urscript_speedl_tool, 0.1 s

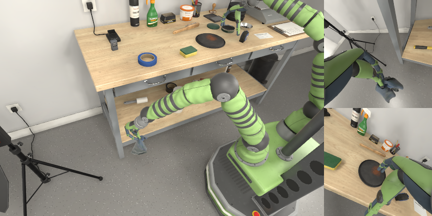R 437 489 1114, 0 100 0, -44 0 90, 118, tips 15 -28 141, 23 110 144, 6 110 144. L -92 922 615, 14 99 -3, 96 -15 -23, 0, tips 13 -23 147, 22 -37 142, 4 -37 142. Camera 1545, 4 74 68, 100 -6 0

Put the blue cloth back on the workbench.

speedl(in_tool([-0.001, 0.000, 0.000, 0.00, 0.00, 0.00]), a=5) # right
rq_move(0) # right
set_thumb([0.000, 0.000, 0.000]) # right
set_index([0.000, 0.000, 0.000]) # right
set_middle([0.000, 0.000, 0.000]) # right
speedl(in_tool([0.088, 0.057, -0.287, 0.11, 0.01, 0.07]), a=5) # left
rq_move(255) # left
set_thumb([0.000, 0.000, 0.000]) # left
set_index([0.000, 0.000, 0.000]) # left
set_middle([0.000, 0.000, 0.000]) # left
